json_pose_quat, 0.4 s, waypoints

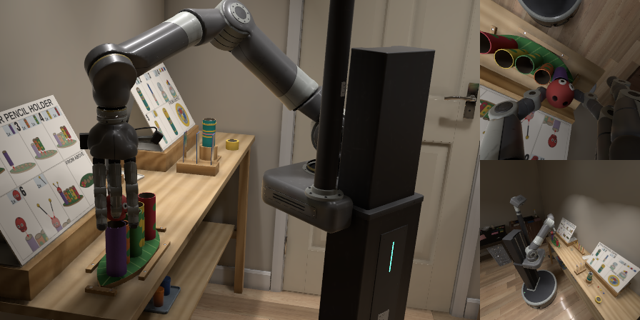R 135 596 178, 0 -1 -100, -91 41 -1, 46, tips 0 -35 176, 30 94 177, 0 33 178, -30 104 173. Base. Camera -850 1088 612, 73 -62 -29, -63 -77 4
{"arm": {"position": [0.135, 0.596, 0.178], "rotation": [0.002, 0.545, -0.838, 0.004], "gripper": 0.046, "thumb": [0.000, -0.035, 0.176], "index": [0.030, 0.094, 0.177], "middle": [0.000, 0.033, 0.178], "ring": [-0.030, 0.104, 0.173]}, "base": [0.000, 0.000, 0.000]}

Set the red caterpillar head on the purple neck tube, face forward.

{"arm": {"position": [0.136, 0.597, 0.174], "rotation": [0.000, 0.544, -0.839, 0.000], "gripper": 0.031, "thumb": [0.000, -0.020, 0.172], "middle": [0.000, 0.010, 0.172], "ring": [-0.030, 0.108, 0.170]}, "base": [0.001, 0.000, 0.000]}
